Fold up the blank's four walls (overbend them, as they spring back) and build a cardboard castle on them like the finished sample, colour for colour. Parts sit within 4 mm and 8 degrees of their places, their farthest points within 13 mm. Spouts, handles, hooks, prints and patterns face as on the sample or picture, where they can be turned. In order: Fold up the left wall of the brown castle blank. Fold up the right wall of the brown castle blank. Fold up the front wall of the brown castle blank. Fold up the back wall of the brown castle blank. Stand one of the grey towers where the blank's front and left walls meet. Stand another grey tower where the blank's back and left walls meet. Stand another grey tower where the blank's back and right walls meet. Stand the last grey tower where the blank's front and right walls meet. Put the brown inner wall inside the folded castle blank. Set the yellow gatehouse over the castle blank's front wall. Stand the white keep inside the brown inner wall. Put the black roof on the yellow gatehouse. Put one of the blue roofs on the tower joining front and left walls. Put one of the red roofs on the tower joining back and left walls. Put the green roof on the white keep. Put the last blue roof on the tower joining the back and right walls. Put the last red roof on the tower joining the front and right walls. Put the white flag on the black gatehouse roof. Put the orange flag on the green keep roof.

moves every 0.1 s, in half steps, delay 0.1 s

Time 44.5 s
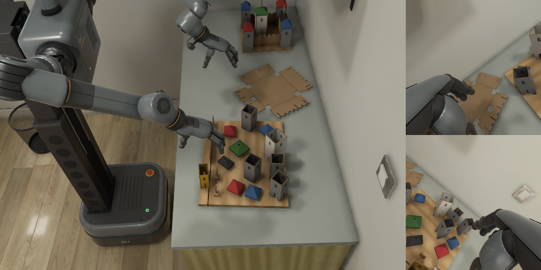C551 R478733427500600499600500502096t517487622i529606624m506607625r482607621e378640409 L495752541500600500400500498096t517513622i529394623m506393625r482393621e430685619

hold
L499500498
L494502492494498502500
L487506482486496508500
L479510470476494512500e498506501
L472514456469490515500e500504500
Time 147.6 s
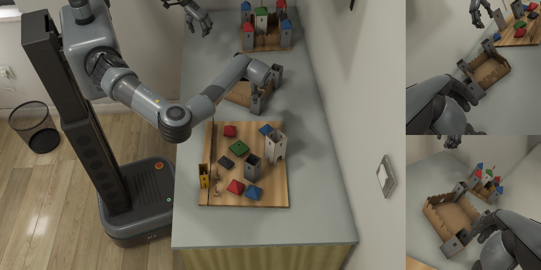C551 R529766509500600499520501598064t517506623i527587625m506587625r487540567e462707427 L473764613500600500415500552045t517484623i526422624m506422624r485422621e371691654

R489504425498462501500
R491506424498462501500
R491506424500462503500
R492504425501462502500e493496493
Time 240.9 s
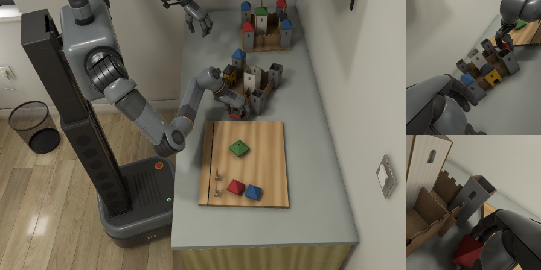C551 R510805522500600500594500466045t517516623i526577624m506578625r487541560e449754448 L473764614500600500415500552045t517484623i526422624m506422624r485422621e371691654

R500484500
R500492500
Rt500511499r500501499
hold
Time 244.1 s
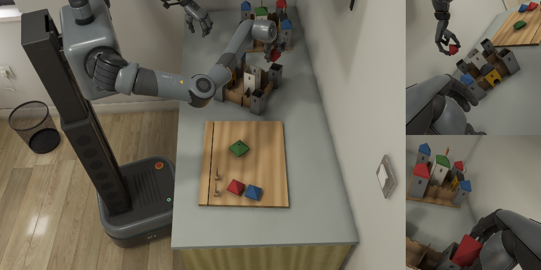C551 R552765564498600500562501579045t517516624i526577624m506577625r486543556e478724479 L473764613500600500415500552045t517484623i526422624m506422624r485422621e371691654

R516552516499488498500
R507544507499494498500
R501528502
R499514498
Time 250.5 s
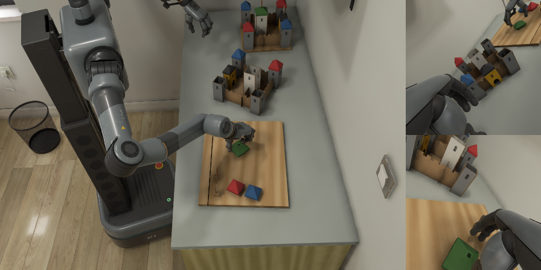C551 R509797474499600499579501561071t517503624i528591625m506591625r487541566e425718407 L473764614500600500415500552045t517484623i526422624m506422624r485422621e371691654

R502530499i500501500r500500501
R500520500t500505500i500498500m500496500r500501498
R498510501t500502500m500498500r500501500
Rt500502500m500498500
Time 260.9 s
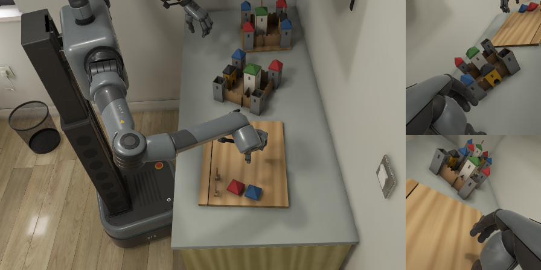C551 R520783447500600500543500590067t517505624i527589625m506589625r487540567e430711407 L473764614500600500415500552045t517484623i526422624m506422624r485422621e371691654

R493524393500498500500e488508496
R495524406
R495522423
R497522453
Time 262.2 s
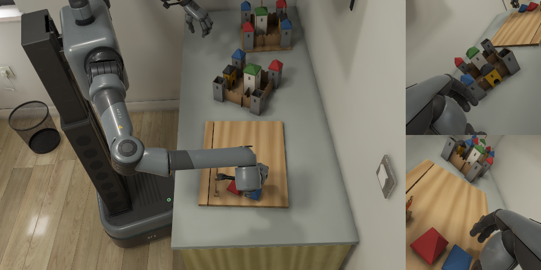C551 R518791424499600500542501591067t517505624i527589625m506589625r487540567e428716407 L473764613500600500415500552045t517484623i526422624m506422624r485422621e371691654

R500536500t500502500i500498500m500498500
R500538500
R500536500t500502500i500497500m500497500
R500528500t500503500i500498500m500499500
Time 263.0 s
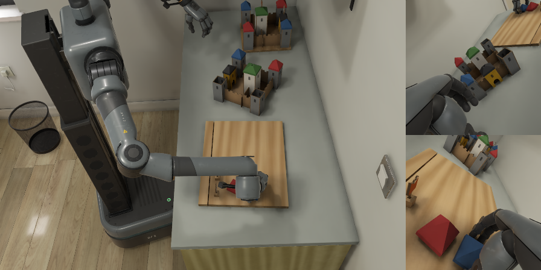C551 R518803424499600500542500591055t517512624i527583625m506584625r487540566e430724410 L473764613500600500415500552045t517484623i526422624m506422624r485422621e371691654

R500500500
Rt500502500i500497500m500497500
Rt500504500i500495500m500495500
Rm500495500
Rt500504500i500495500m500495500
Rt500499500i500495500m500498500
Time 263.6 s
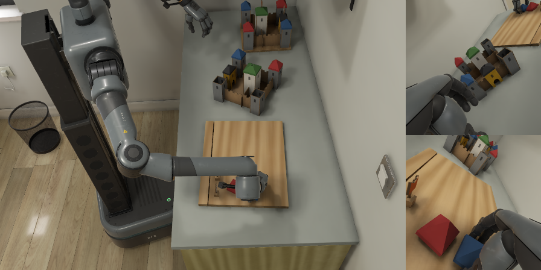C551 R518803424499600500542501591047t517514624i526578625m506578625r487540567e430724410 L473764613500600500415500552045t517484623i526422624m506422624r485422621e371691654

Rt500502500i500499500
Rt500507499i500499500m500498499r500500498
Rt501512499i500498500m500496499r500500497
R500498500i500496500m500495499r500500497
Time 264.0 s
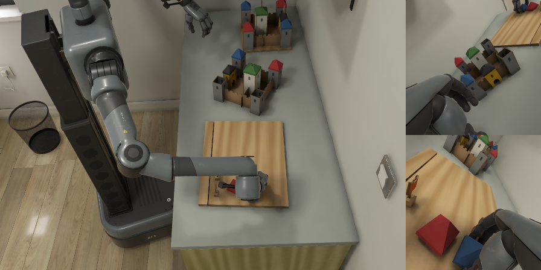C551 R518803424499600500542501591046t517515624i526577625m506577625r487540566e430724410 L473764613500600500415500552045t517484623i526422624m506422624r485422621e371691654

R500494500t501511499i500494499m500493499r500500497
R500488500r500500497
R500478500r500500497
R498472501r500500497
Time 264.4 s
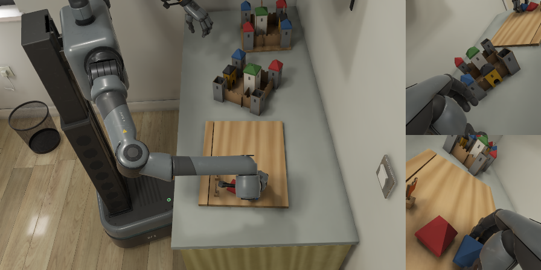C551 R519800424499600500543500591044t517516624i526576625m506577625r487540561e429722409 L473764613500600500415500552045t517484623i526422624m506422624r485422621e371691654

R499476498e498478494
R500484500r500501497
R500492500
hold
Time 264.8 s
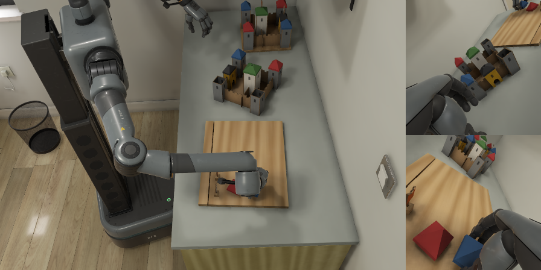C551 R518797424499600500542501591044t517515624i526576625m506576625r487541558e429719408 L473764613500600500415500552045t517484623i526422624m506422624r485422621e371691654

Rr500501499
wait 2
R500490503
R501480509
R505474531500502500500
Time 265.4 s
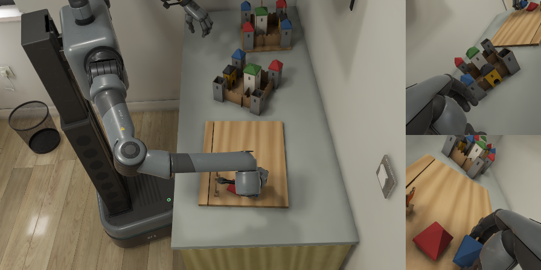C551 R518796424499600500543500591044t517515624i526576625m506576625r487542557e429719408 L473764613500600500415500552045t517484623i526422624m506422624r485422621e371691654

R507474559
R510474584500504500500
R512476601500504500500
R512476608500504500500
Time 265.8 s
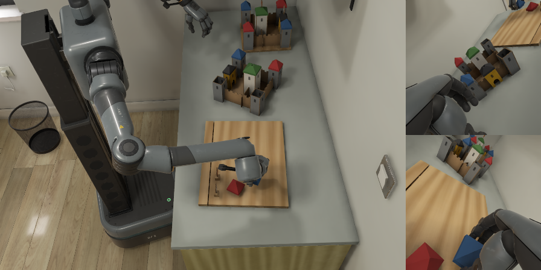C551 R520790438499600500545501589044t517515624i526576625m506576625r487542557e430715407 L473764613500600500415500552045t517484623i526422624m506422624r485422621e371691654

R514476610500504500500e525488507
R512476608
R514476610502504499500
R512476608
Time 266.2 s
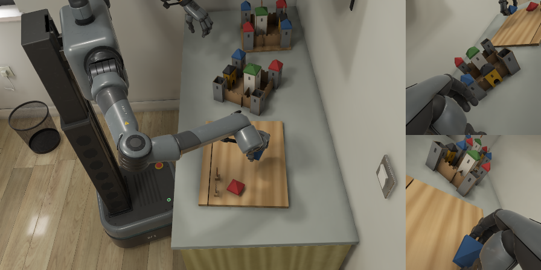C551 R524785462499600499547501588044t517515624i526576625m506576625r487542557e436714410 L473764614500600500415500552045t517484623i526422624m506422624r485422621e371691654

R512476608502504499500
R514476607500504500500
R513478606500504500500
R513476606500504500500
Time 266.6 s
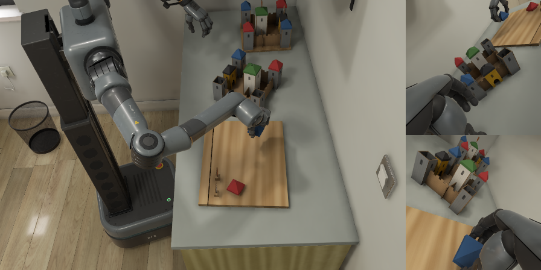C551 R527781482499600499549501587044t517515624i526576625m506576625r487542557e443719414 L473764613500600500415500552045t517484623i526422624m506422624r485422621e371691654

R512476608502504499500
R512476608500504497500
R513478606499504498500
R514476607500504500500
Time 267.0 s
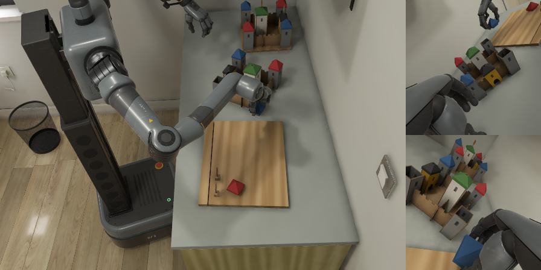C551 R530776505499600499552501586044t517515624i526576625m506576625r487542557e453726424 L473764613500600500415500552045t517484623i526422624m506422624r485422621e371691654

R513480603502504499500
R508498582
R506518554502502499500
R504526527
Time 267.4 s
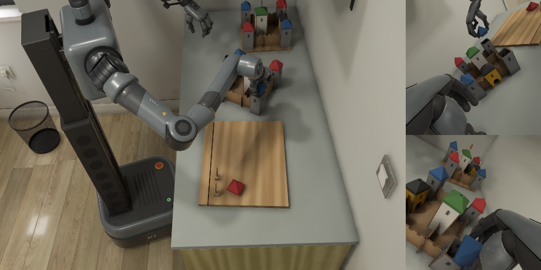C551 R533774528499600499554502584044t517515624i526576625m506576625r487542557e464732440 L473764614500600500415500552045t517484623i526422624m506422624r485422621e371691654

R501522509
R500514500
R499506498500500500500
hold
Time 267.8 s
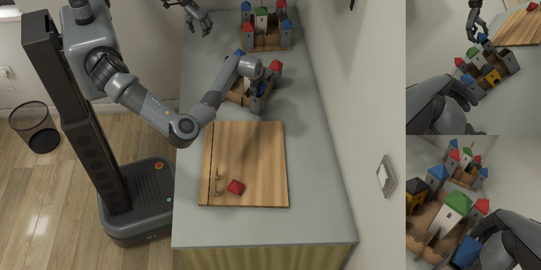C551 R533777530499600499554501584044t517515624i526576625m506576625r487542557e464733441 L473764613500600500415500552045t517484623i526422624m506422624r485422621e371691654

hold
R497504500500498497500
R496508501
R496514501500498497500
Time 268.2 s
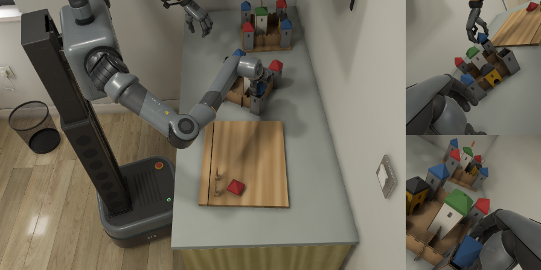C551 R533778530500600499554500584044t517515624i526576625m506576625r487542557e463734441 L473764614500600500415500552045t517484623i526422624m506422624r485422621e371691654

R497516500
R498518501
R500516500
R500514500
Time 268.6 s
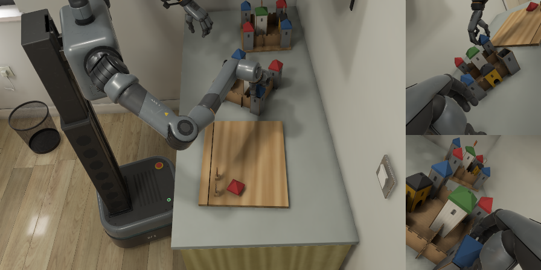C551 R533781530501600499553500585044t517515624i526576625m506576625r487542557e462735441 L473764613500600500415500552045t517484623i526422624m506422624r485422621e371691654

R500512500
hold
hold
hold
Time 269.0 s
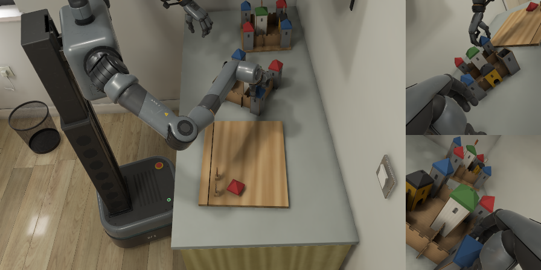C551 R533783530502600500553500585044t517515624i526576625m506576625r487542557e462735441 L473764613500600500415500552045t517484623i526422624m506422624r485422621e371691654

Rt500506500i500498500m500497500
Rt500501500i500500501m500500501
Rt500499500i500501500m500501500
Rt500499500i500502500m500502500
Rt500498500i500502499m500502499
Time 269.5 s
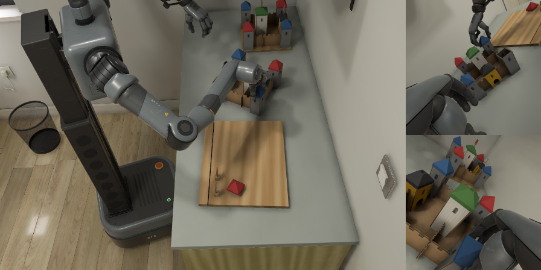C551 R533783530501600499553500585047t517514624i526578625m506578625r487542557e462735441 L473764613500600500415500552045t517484623i526422624m506422624r485422621e371691654

Rt500497500i500503500m500503500
Rt500494500i501506500m500507500r500499504
Rt500496500m500506500r500499505
Rr500499505
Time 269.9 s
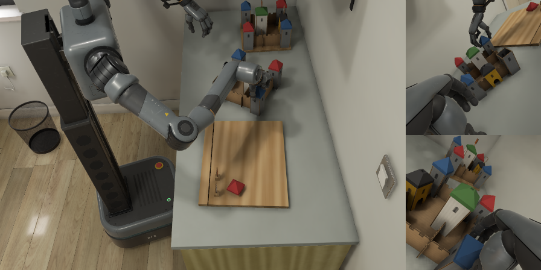C551 R533783530501600499553500585054t517511624i527581625m506581625r487542558e462735441 L473764614500600500415500552045t517484623i526422624m506422624r485422621e371691654

R500500500r500499505
R500494500t500498500i500502500m500502500r500499505
R499484498
R499468496500498500500
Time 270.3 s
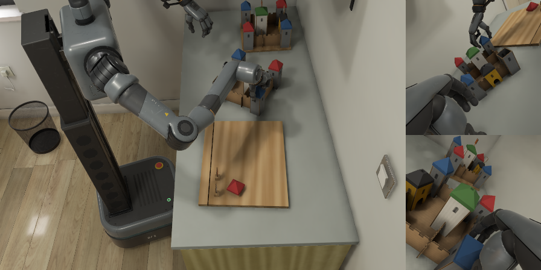C551 R533783530501600499553500585061t517508624i527585625m506586625r487540565e462735441 L473764614500600500415500552045t517484623i526422624m506422624r485422621e371691654

R498452494
R494438485500492500500
R491434470500486500500
R487440453500478500500t500498500i500502500m500502500
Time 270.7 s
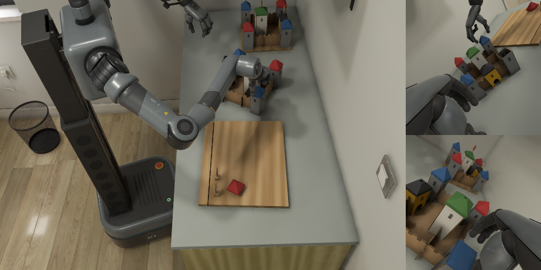C551 R532774528501600499551500586063t517507624i527586625m506587625r487540566e463731439 L473764614500600500415500552045t517484623i526422624m506422624r485422621e371691654

R481458435498472501500
R478480423498466501500i500502500
R477500418501464502500
R479512417501462502500
